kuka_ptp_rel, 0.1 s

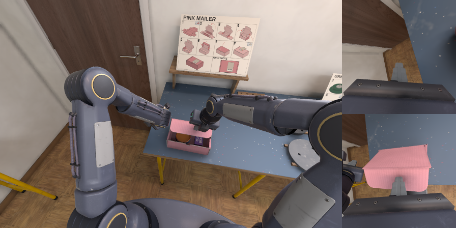R joints -37 29 -17 107 -6 34 26, 467 -32 199, 26 24 -94, 2 -97 -24, 0. L joints -8 45 4 107 -96 56 55, 545 234 110, 48 51 -72, -31 -67 -68, 0. Torso joints 529. Base. Head 10 48. Camera 50 14 741, 66 12 -74, 17 -98 0

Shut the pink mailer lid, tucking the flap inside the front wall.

L: PTP_REL {A1 1.52, A2 1.76, A3 1.65, A4 -5.48, A5 7.18, A6 2.20, A7 -14.09}
L: GRIP(2.4)
